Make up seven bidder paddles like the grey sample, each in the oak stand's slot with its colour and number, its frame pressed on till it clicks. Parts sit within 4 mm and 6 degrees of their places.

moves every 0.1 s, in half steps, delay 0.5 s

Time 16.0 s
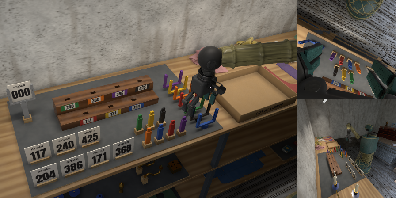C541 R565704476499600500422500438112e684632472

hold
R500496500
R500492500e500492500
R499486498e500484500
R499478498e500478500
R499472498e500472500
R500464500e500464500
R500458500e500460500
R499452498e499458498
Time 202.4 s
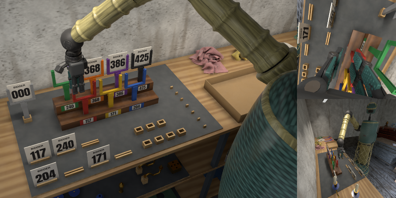C541 R439714503499600501454499589029e528580478

R482562429e465542459
R485562443e471544467
R491550467e480538481
R499534487e490524493
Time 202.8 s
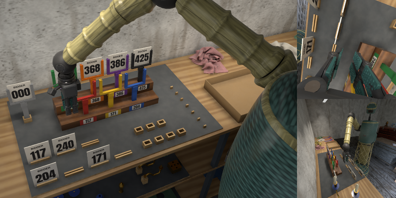C541 R434727485500600501453499589029e519587468

R502516499e496510502
Re499504503
hold
hold
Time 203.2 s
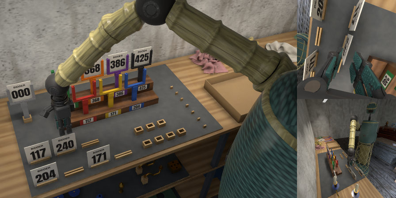C541 R430741469500600501454499589029e512596459

R500520500
R500544500
R499558498500502500500
R497554499
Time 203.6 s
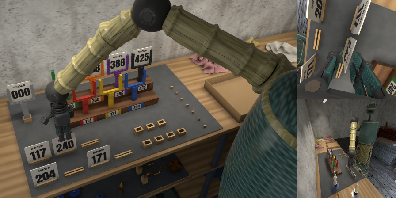C541 R429746468499600501453499589029e510599458

R500536500
R500516500
R502504499
R502502499
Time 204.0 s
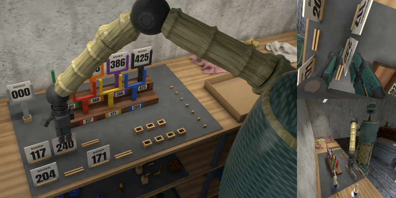C541 R429750468499600501453499589029e509603458

hold
R500500500500500500471
hold
hold
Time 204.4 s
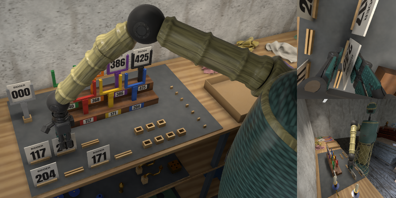C541 R429759468499600501454499589029e507610458

hold
R499496498
R500480500
R500458500e511466504
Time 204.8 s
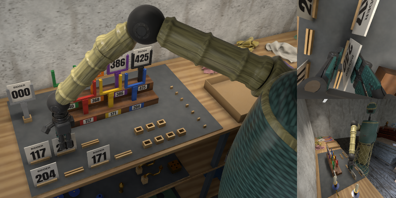C541 R429759468499600501454499589024e507610458

R500428500e518444505
R501404502e525426502
R501396511e529426504
R498396523e532434512
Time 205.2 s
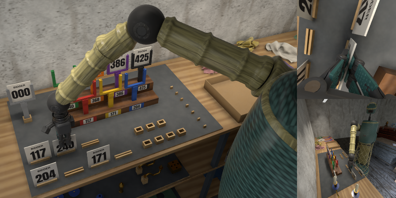C541 R429759468499600501454499589002e507610458

R493404543e531448523
R490412560e530458532
R489422571e529470539
R488428578500498500500e526482541
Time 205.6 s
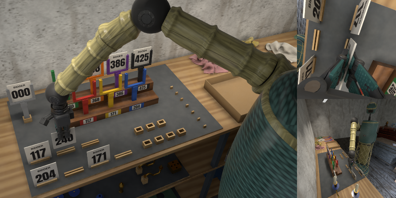C541 R429745468499600501454498589002e510598458

R488434583e523488540
R488434583e522492538
R488434583e520496539
R489434585
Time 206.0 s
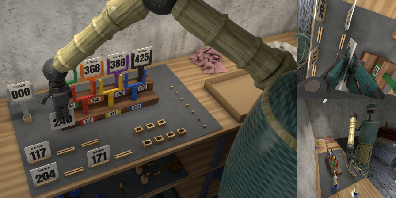C541 R428724476499600501454499589002e517586463

R487434586
R488438583
R488438583
R487442581
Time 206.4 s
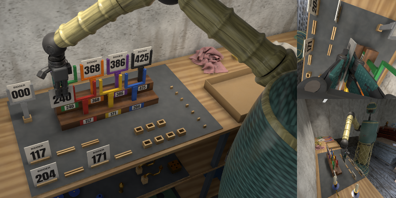C541 R426708494499600501453499588002e523583472

R490458569
R492480554
R494502529
R497516508
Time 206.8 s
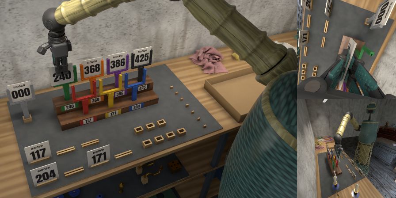C541 R423694513499600501453499589002e526583479

R500516500
hold
hold
hold
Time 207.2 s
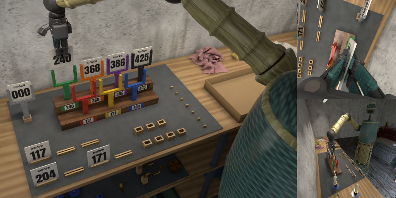C541 R421685528499600501454499589002e527588485

hold
R499502498
R501506497500498500500
R501510497e502506508
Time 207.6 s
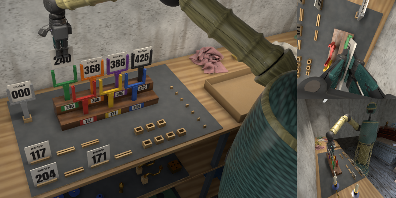C541 R421688530499600501454498589002e526590485

R500512500
R500512500
R500510500
R499506498
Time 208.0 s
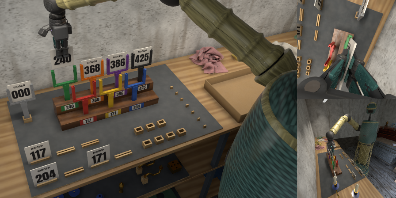C541 R421688530499600501454498589002e526591485

hold
hold
hold
R502518499
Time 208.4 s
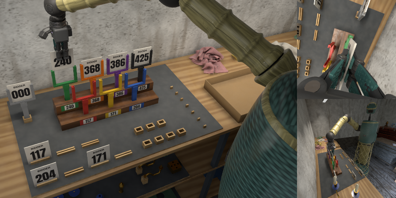C541 R421690530499600501453499588002e526592486

R502540499
R500558500
R498562501
R499556498
R501542497
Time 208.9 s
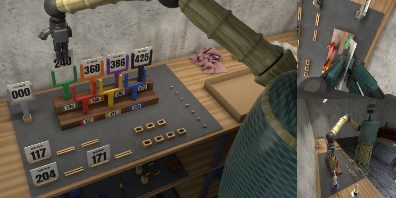C541 R421691529499600501453499588002e526592486

R499524498500500500500
R499512498
R500506500
R502502499500500500523
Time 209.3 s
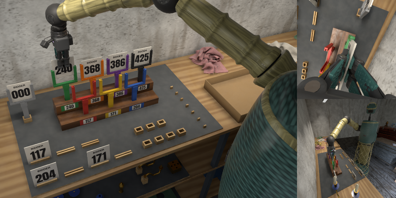C541 R421702530499600501453499588002e524598487

hold
hold
hold
R500494500
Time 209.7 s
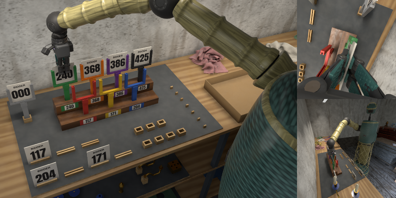C541 R421709530499600501453499588002e522602487

R500478500
R499456498
R499428494e515462500
R499414487
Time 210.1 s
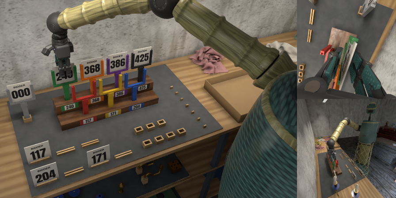C541 R421710529499600501453499588029e522602487

R494434468
R490474445
R484516424
R479544413
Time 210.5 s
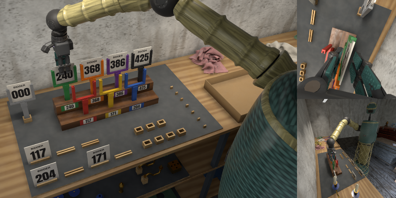C541 R421705530499600501453499588029e523600487

R480562405
R482564409e473516462
R483564411500502500500e474520463
R483566411e472524460
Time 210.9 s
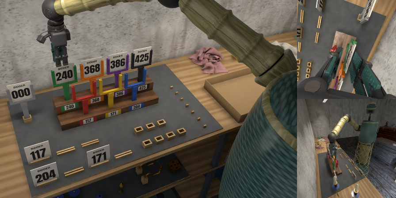C541 R420692523499600501453499588029e525591483

R480566410
R479564408
R481566407
R482566409
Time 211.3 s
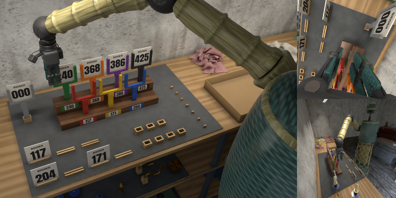C541 R415704503500600501453499588029e519592474

R481564412e473542457
R482568414
R483568422
R487568433501500502500
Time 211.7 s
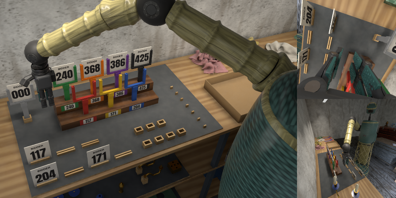C541 R411718484500600501454499589029e512599464

R492554460
R497538484
R500518500
hold
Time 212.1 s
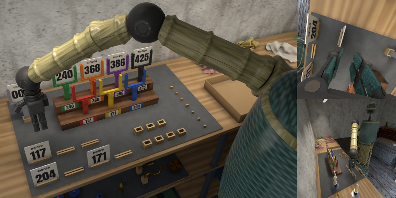C541 R407733464500600501454499589029e506608454

hold
hold
R499522498
R500546500
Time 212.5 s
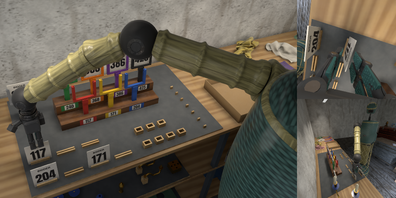C541 R404745454499600502454498589029e503617447

R502558499
R500552500
R500536500
R500518500e498520505
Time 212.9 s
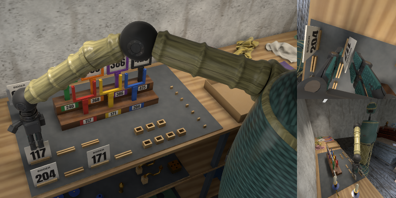C541 R405746455499600501454498589029e502618447

hold
hold
hold
R502500499500500500471
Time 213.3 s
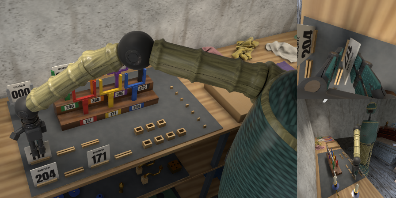C541 R404757455499600501454499589029e501627447

hold
R500500500
hold
R500496500
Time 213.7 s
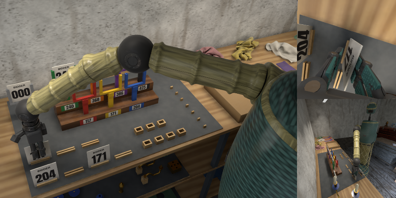C541 R404759455499600501454498589029e501629448

R500482500
R501460502
R508432512
R518412525
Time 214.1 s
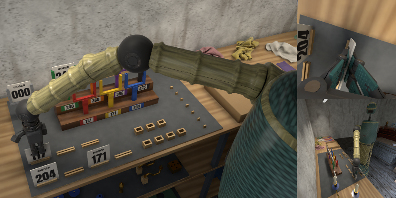C541 R404759455499600501454499589002e501629448

R526408541e524414533
R533418557
R539430570
R544438576
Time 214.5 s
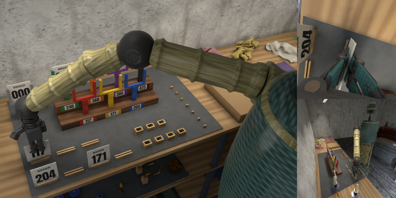C541 R405753455499600501454498589002e501626448

R545442578
R545444578e540444552
R545444578e542448553
R546444580
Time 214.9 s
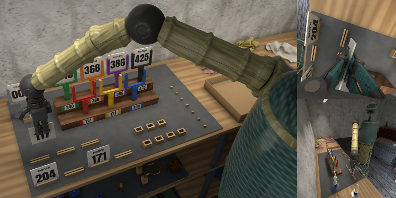C541 R411735465498600502454498589002e506607453

R545446578
R547444577
R547444577e543460546
R545444578e547462549
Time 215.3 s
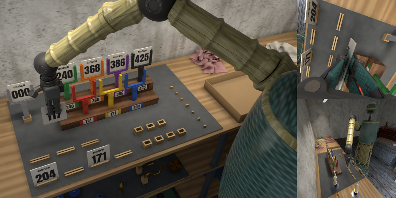C541 R421722482499600501454498589002e514593464

R545448578
R544454576
R537468565
R527484549
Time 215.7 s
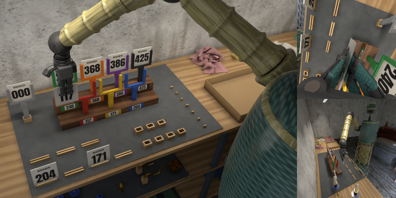C541 R431710499499600501453498589002e524583474

R514506526
R504518509
R500516500
hold
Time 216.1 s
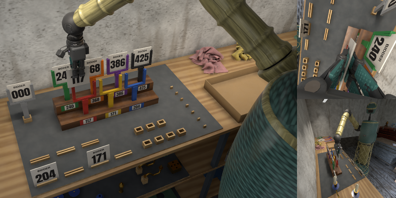C541 R440700516499600501454498589002e534575483

hold
hold
R500502500497500499500
R500508500
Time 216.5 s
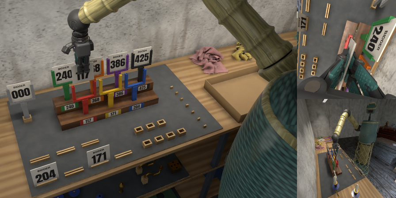C541 R443701522499600501454499589002e537575487

R498510501e501512511
R497510499
R499510498
R501510497
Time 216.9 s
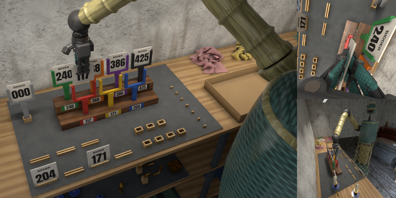C541 R443701522499600501454499589002e536575487

hold
R500502500
hold
hold
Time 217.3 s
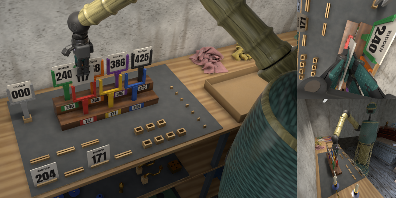C541 R443704522500600500454500589002e536577488

R499518498
R499540498
R500558500499500498500
R500562500
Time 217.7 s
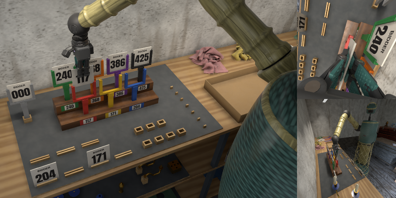C541 R443705522500600500454500589002e536578488

R502556499
R499540498e492526511
R501524497e498516510
R500514500e500508504
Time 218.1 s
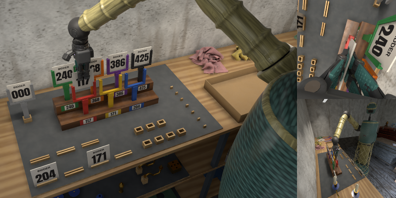C541 R443711522500600500454500589002e534580489

Re499506503
R500502500500500500523
hold
hold
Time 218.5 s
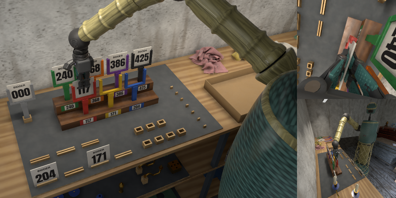C541 R443722521501600500454501589002e531588490

hold
R499496498
R499482498
R501462497
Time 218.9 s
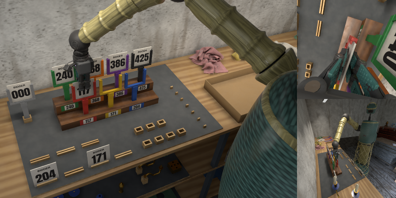C541 R443723522500600500454500589021e531589491

R503434496
R503416492
R509428476
R515454457
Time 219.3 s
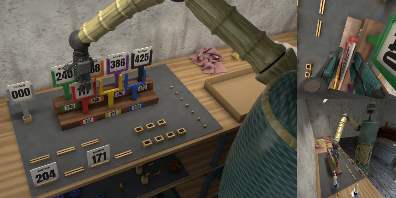C541 R443723522500600500454500589029e531589491

R523492436500500500500e511460475
R529520420
R532540412
R530546413
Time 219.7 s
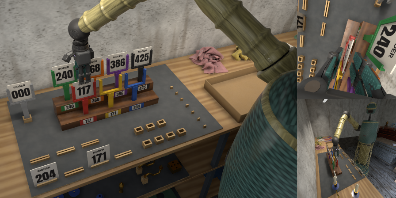C541 R444708520500600500454500589029e534581489

R531550415500500500500
R532550417e482496462
R532550417e480500461
R532550417500500500500e477502456
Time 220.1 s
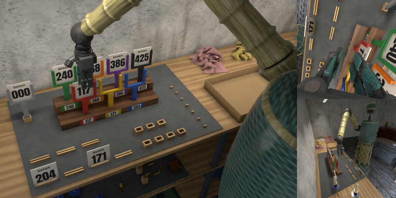C541 R449708506500600500453500588029e536571482

R531552415e473506451
R531552415e472510449
R531552415500500500500e471512447
R531554419e469518448
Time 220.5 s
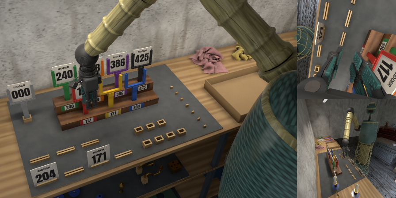C541 R456719487499600500454499589029e532569473

R527556430e469524453
R520556444500500500500e471530461
R513544465e478528477
R505530487
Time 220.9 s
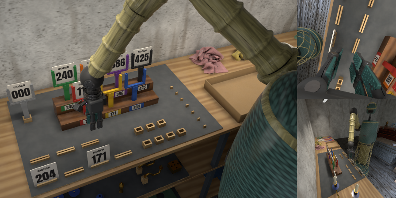C541 R463731469499600501454499589029e526570462

R502516499
hold
hold
hold
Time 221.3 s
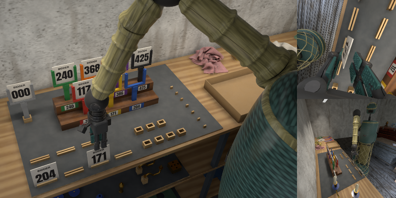C541 R468743454499600501454499589029e519576451

R500522500
R500546500
R500558500
R498552501
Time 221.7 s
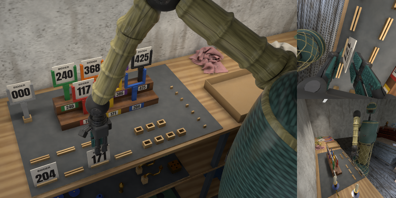C541 R468746454499600501454499589029e517579450

R500536500
R502516499
R501506497
hold
